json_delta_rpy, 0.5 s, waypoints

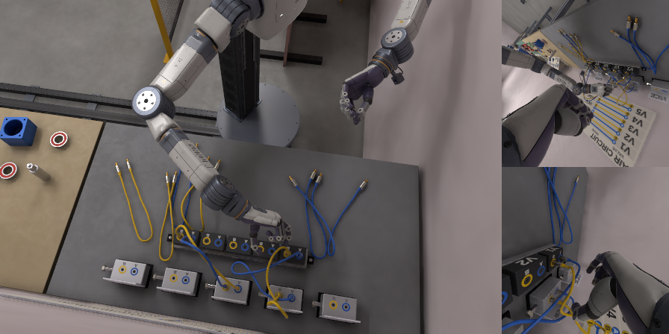R 572 -616 151, 70 -44 -56, 54 84 1, 42, tips 15 6 121, 15 82 117, 6 44 74, -10 40 66, -21 39 60. L 539 -250 332, 54 -84 4, 72 48 50, 0, tips 14 -46 122, 22 -51 126, 4 -49 125, -13 -51 122, -28 -53 109. Base. Camera 658 -797 1184, -26 29 -92, 76 65 -1

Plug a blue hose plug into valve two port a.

{"right": {"position": {"x": -23.7, "y": 73.3, "z": 4.5}, "rotation": {"roll": 15.3, "pitch": 14.1, "yaw": 8.2}, "grip": 0.18, "thumb": {"thumb_x": 1.3, "thumb_y": 17.6, "thumb_z": -14.4}, "index": {"index_x": 1.8, "index_y": -14.6, "index_z": -9.0}, "middle": {"middle_x": -0.1, "middle_y": 0.0, "middle_z": -0.4}, "ring": {"ring_x": -0.1, "ring_y": 0.1, "ring_z": -0.2}, "little": {"little_x": -0.6, "little_y": 0.2, "little_z": -0.3}}, "left": {"position": {"x": 0.1, "y": 0.3, "z": -0.1}, "grip": 0.01, "thumb": {"thumb_x": 4.3, "thumb_y": -21.7, "thumb_z": -10.9}, "index": {"index_x": -2.8, "index_y": 16.3, "index_z": -7.3}, "middle": {"middle_x": 1.1, "middle_y": 5.1, "middle_z": -2.7}, "ring": {"ring_x": 0.0, "ring_y": -0.9, "ring_z": 0.0}, "little": {"little_x": 0.1, "little_y": 0.0, "little_z": 0.0}}}
